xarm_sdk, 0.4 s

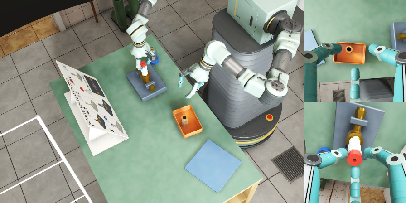R 615 -119 185, 0 0 -100, 95 -30 0, 34, tips 0 -25 146, 22 13 147, -22 12 146. L 541 174 252, 54 -5 -84, 35 -90 28, 55, tips 0 36 146, 31 -18 147, -31 -18 146. Camera 1020 938 1603, -20 -50 -84, -87 49 -9
right.set_servo_cartesian([615.4, -119.4, 184.8, 179.9, 0.1, 72.7])
right.set_gripper_position(206)
right.move_thumb(0.0, -25.2, 146.1)
right.move_index(21.7, 12.7, 146.9)
right.move_middle(-22.0, 12.4, 146.2)
left.set_servo_cartesian([540.9, 173.6, 251.9, 161.8, -27.9, 30.0])
left.set_gripper_position(332)
left.move_thumb(0.0, 35.9, 146.4)
left.move_index(31.1, -17.6, 146.6)
left.move_middle(-30.9, -17.6, 146.5)

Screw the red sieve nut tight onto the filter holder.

right.set_servo_cartesian([615.4, -119.6, 184.6, 179.6, -0.2, 72.8])
right.set_gripper_position(157)
right.move_thumb(0.0, -18.7, 147.1)
right.move_index(17.2, 9.7, 146.9)
right.move_middle(-15.9, 9.4, 147.2)
left.set_servo_cartesian([540.8, 173.7, 251.9, 161.8, -27.9, 30.0])
left.move_thumb(0.0, 36.0, 146.4)
left.move_index(31.7, -17.4, 146.4)
left.move_middle(-31.2, -17.9, 146.5)
